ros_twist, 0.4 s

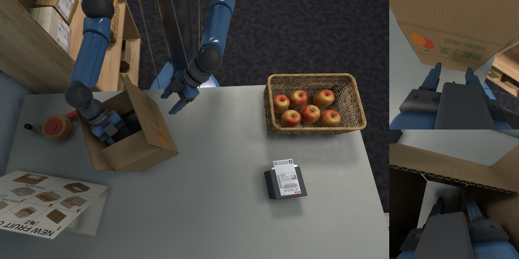R 614 -167 165, 49 41 -77, 64 -77 0, 50. L 479 -5 209, 30 -64 -71, -91 -42 0, 60. Base. Camera 792 99 879, -30 -2 -95, 3 100 -3

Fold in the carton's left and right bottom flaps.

right_twist: {linear: {x: 0.026, y: 0.027, z: -0.001}, angular: {x: 0.00, y: 0.01, z: 0.15}}
right_gripper: {position: 0.050}
left_twist: {linear: {x: 0.000, y: 0.006, z: 0.001}, angular: {x: 0.00, y: 0.00, z: 0.17}}
left_gripper: {position: 0.060}
cmd_vel: {linear: {x: 0.000, y: 0.000}, angular: {z: 0.000}}
